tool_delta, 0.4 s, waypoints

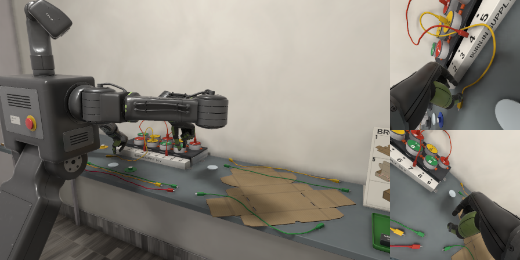R -54 367 1114, 6 100 -4, 51 0 86, 9, tips 15 30 124, 15 64 125, 7 43 74, -10 40 66, -21 39 60. L -407 496 1428, -35 90 27, -57 2 -82, 10, tips 16 -29 124, 15 -64 125, 7 -44 74, -10 -40 66, -21 -39 60. Base. Camera 1339, 0 26 97, 100 0 0

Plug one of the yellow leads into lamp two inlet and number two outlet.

R500500500500500500499t500500500i500500500m500500500r500500499l500500500 L504499504501505501501t500500500i500500500m500500499r500500499l500500500 B500500500
